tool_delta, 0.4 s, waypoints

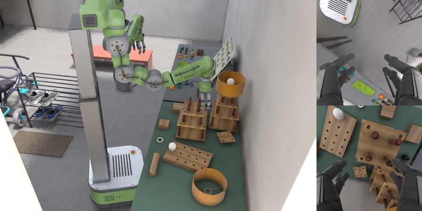R 278 960 1350, 0 100 0, -8 0 100, 104, tips 18 -60 146, 18 60 147, -18 60 147, -18 -60 147. L -148 963 2072, 0 100 0, -53 0 85, 69, tips 18 43 147, 18 -43 147, -18 -43 146, -18 43 147. Base. Camera 1228, 1 59 81, 100 -1 0

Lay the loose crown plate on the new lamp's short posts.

R501500468500500500501t500500500i500500500m500500500r500500500 L500500500500500500501i500500499m500500500r500499499 B500499500
